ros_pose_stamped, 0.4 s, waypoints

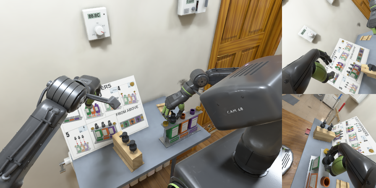R 404 -112 1050, -1 1 -100, 35 94 0, 23, tips 14 29 123, 24 68 125, 6 66 124, -10 40 60, -21 40 54. L 442 222 1268, 43 1 -90, -73 58 -35, 31, tips 15 -24 124, 24 -70 125, 6 -70 125, -10 -40 66, -21 -39 60. Base. Camera -63 295 1625, 73 -37 -58, -48 -87 -4
right_pose: {position: {x: 0.4040, y: -0.1123, z: 1.0504}, orientation: {x: -0.176, y: -0.984, z: -0.002, w: 0.005}}
right_gripper: {position: 0.0232}
right_thumb: {thumb_x: 0.0136, thumb_y: 0.0286, thumb_z: 0.1234}
right_index: {index_x: 0.0238, index_y: 0.0676, index_z: 0.1247}
right_middle: {middle_x: 0.0059, middle_y: 0.0661, middle_z: 0.1240}
right_ring: {ring_x: -0.0101, ring_y: 0.0402, ring_z: 0.0598}
right_little: {little_x: -0.0214, little_y: 0.0398, little_z: 0.0544}
left_pose: {position: {x: 0.4422, y: 0.2223, z: 1.2679}, orientation: {x: -0.445, y: 0.867, z: -0.096, w: 0.200}}
left_gripper: {position: 0.0310}
left_thumb: {thumb_x: 0.0154, thumb_y: -0.0239, thumb_z: 0.1239}
left_index: {index_x: 0.0237, index_y: -0.0703, index_z: 0.1251}
left_middle: {middle_x: 0.0063, middle_y: -0.0696, middle_z: 0.1252}
left_ring: {ring_x: -0.0097, ring_y: -0.0398, ring_z: 0.0664}
left_little: {little_x: -0.0213, little_y: -0.0389, little_z: 0.0596}
base: {forward: 0.0000, left: 0.0000, turn_left: 0.000}

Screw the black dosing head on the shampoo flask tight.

right_pose: {position: {x: 0.4017, y: -0.1114, z: 1.0477}, orientation: {x: -0.493, y: -0.870, z: 0.000, w: 0.005}}
right_gripper: {position: 0.0082}
right_thumb: {thumb_x: 0.0184, thumb_y: 0.0497, thumb_z: 0.1170}
right_index: {index_x: 0.0223, index_y: 0.0565, index_z: 0.1220}
right_middle: {middle_x: 0.0058, middle_y: 0.0565, middle_z: 0.1211}
right_ring: {ring_x: -0.0100, ring_y: 0.0413, ring_z: 0.0570}
right_little: {little_x: -0.0215, little_y: 0.0409, little_z: 0.0521}
left_pose: {position: {x: 0.4427, y: 0.2221, z: 1.2677}, orientation: {x: -0.445, y: 0.867, z: -0.097, w: 0.200}}
left_gripper: {position: 0.0315}
left_thumb: {thumb_x: 0.0152, thumb_y: -0.0237, thumb_z: 0.1239}
left_index: {index_x: 0.0231, index_y: -0.0700, index_z: 0.1252}
left_middle: {middle_x: 0.0063, middle_y: -0.0694, middle_z: 0.1251}
left_ring: {ring_x: -0.0097, ring_y: -0.0397, ring_z: 0.0664}
left_little: {little_x: -0.0213, little_y: -0.0398, little_z: 0.0589}
base: {forward: -0.0001, left: 0.0000, turn_left: 0.000}
